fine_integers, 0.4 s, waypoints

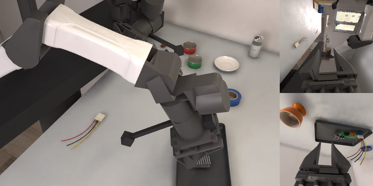R 577 -98 97, 37 26 -89, -57 82 0, 34. L 310 23 168, 1 -99 -12, 20 -12 97, 46. Camera 754 -518 700, -44 59 -67, 80 60 0
57747,-9781,9684,-8085,25644,1879,3406,30996,2300,16846,16864,1739,-1399,4577

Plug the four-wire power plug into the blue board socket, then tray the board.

57725,-10818,10097,-8185,25599,1924,3420,30954,2226,16779,16853,1636,-1399,4575
